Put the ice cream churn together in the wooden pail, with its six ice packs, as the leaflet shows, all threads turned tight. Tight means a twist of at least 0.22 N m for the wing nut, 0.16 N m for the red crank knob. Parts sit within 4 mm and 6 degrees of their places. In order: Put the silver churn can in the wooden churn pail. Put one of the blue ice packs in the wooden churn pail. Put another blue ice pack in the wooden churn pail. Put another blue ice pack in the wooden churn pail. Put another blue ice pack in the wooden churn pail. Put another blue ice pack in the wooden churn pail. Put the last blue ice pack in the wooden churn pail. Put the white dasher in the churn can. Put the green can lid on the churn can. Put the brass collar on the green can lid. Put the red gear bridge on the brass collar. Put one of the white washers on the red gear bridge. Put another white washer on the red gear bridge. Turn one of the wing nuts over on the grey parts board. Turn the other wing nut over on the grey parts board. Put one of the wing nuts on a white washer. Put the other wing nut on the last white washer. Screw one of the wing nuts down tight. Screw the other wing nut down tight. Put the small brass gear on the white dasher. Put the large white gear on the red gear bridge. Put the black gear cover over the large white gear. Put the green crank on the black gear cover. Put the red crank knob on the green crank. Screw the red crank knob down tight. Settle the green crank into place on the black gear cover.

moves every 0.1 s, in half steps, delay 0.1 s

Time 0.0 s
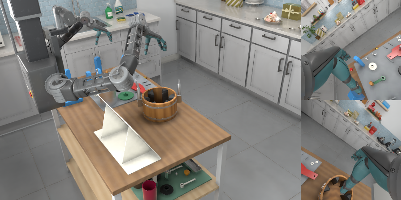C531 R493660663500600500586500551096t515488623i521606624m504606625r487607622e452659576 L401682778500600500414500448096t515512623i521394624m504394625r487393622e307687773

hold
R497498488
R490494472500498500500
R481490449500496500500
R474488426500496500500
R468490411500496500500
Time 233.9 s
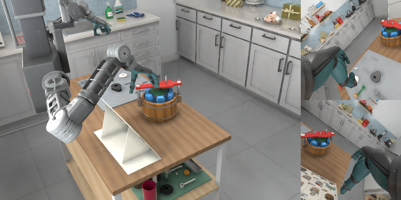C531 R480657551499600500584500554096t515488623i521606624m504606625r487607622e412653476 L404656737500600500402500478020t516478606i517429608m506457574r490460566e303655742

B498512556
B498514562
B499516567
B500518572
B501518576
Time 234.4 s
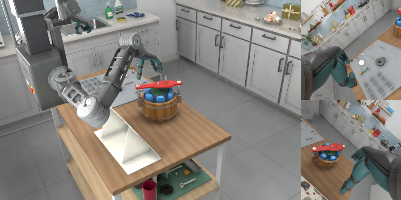C531 R485657591499600500569501572096t515488623i521606624m504606625r487607622e437653502 L366656753500600500411501455020t516478606i517429608m506457574r490460566e267655734

B502519578
B503519580
B504519581
B505519580
B506518578
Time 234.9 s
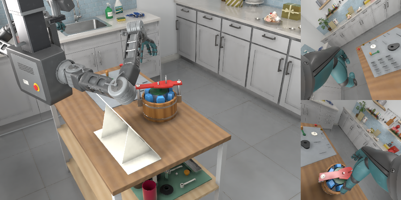C531 R479657644499600500544501590096t515488623i521606624m504606625r487607622e460653544 L317656762500600500428501430020t516478606i517429608m506457574r490460566e229655713

B507516575
B508515572
B508513567
B507512561
B507510554
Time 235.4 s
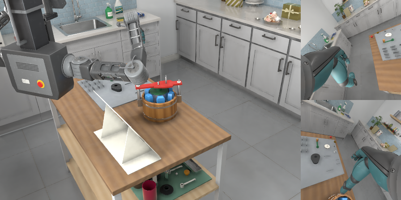C531 R464657687499600499519501598096t515488623i521606624m504606625r487607622e472653587 L277656759500600501449501414020t516478606i517429608m506457574r490460566e204655689

B507508547
B505506539
B504505530
B503503521
B502502512
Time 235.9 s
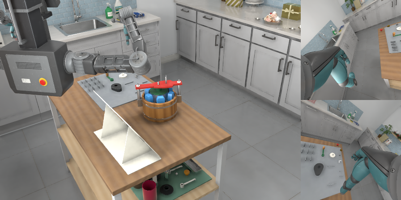C531 R452657708499600499505501600096t515488623i521606624m504606625r487607622e475653609 L257656753500600500461500408020t516478606i517429608m506457574r490460566e195655674

hold
hold
hold
hold
hold
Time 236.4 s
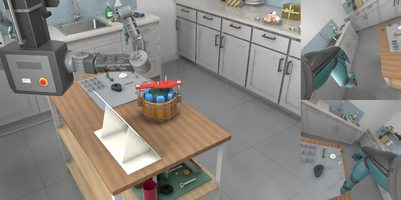C531 R452657709499600500504500600096t515488623i521606624m504606625r487607622e474653610 L256656753500600500462500407020t516478606i517429608m506457574r490460566e195655673

hold
Ri499500500m500496500
Ri497500500m500476497r500484501
Ri496500500m501449480r500456492
Ri495500500m502445456r502438465
Rm502465456r503451448
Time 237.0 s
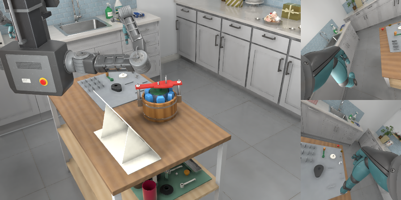C531 R452657709499600500504500600078t515488623i517605624m505557606r488562613e474653610 L256656753500600500462500407020t516478606i517429608m506457574r490460566e194655673

Rm501487473r503477457
Rr501496479
Rm500499495r500499493
Rr500501496
Rr500501497
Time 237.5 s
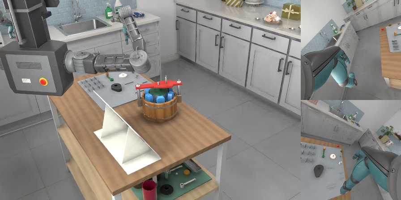C531 R452657709499600500504500600072t515488623i515605624m506544575r490539568e474653610 L256656753500600500462500407020t516478606i517429608m506457574r490460566e194655673

Rr500501498
hold
Rt500503501i500494501
R501502516501500502500t500512501i500483498
R500502535501502504500i500483497
R501510560504502505500t500512500i500485489
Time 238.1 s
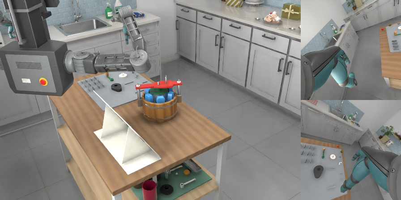C531 R452657713498600500505500600054t515498625i515590623m506544575r490540566e475653614 L256656753500600500462500407020t516478606i517429608m506457574r490460566e194655673

R505520582506504507500t500509496i501487485
R505530590507504508500t500511490i501489487
R504540591507504508500t500512483i501490493
R504550586507504508500t500510485i500498498
R505558582507506510500t501511491i501495500
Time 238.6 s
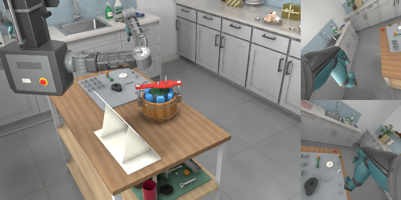C531 R453666736490599505508496600029t516515609i517573607m506544575r490540566e477655629 L256656753500600500462500407020t516478606i517429608m506457574r490460566e194655673

R505566576507506510500t499501501i500498500
R504572570509506510500t500506499i501490497m500500498r500500498
R504578563510506512500t501503499i500499500m500499500r499500500
R504582557510506512500t501500498r500500501
R504588551510506512500t501502500m500500501r500500501e499516517
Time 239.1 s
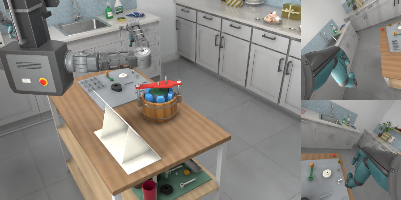C531 R453686755480597512515490598019t517522606i517569607m506543574r490540566e476660638 L256656753500600500462500407020t516478606i517429608m506457574r490460566e194655673

R505592544510506512500t500504499i501496499m500500499r500500499
R503592539510508512500t500502500i500500501m500501500r500500499
R502596535508508512500t500501500i500501501r501500500
R502598529508506512500m500500501r500500501
R502598522507504510500
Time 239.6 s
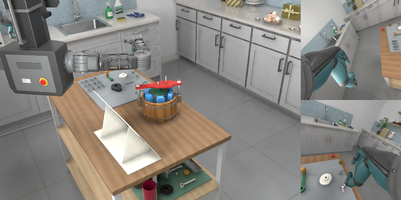C531 R454711766470593521522485596018t517524607i517570608m506544574r490540566e475666643 L256656753500600500462500407020t516478606i517429608m506457574r490460566e195655673

R503600516507504508500
R502600514507506508500
R501600510507506508500
R499596504506504507500
R501578502504502505500
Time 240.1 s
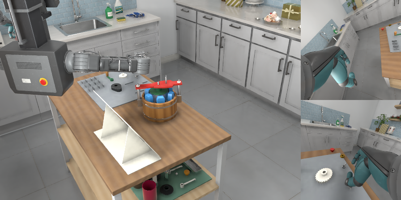C531 R454738769464589527527482595018t517524607i517570608m506544575r490540566e473676647 L256656753500600500462500407020t516478606i517429608m506457574r490460566e195655673

R502554501503502503500
R502528501
R502510499
R500502500
hold
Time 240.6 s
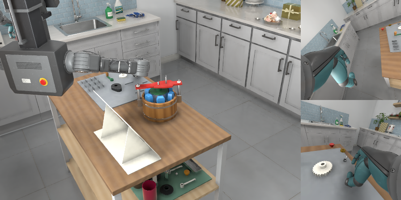C531 R454746770463588529528481594018t517524607i517570608m506544575r490540566e472679648 L256656753500600500462500407020t516478606i517429608m506457574r490460566e195655673

hold
R502490508499506502500e501488504
R507476517497512503500e500488508
R512464528495522504500
R518464534493530504500
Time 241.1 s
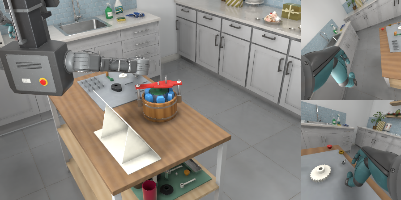C531 R456742773464588530537484591018t517524607i517570608m506544575r490540566e472677650 L256656753500600500462500407020t516478606i517429608m506457574r490460566e195655673

R522466539493534504500
R524474539493536504500
R522482539493536504500
R522488539493536504500
R521498542493534504500
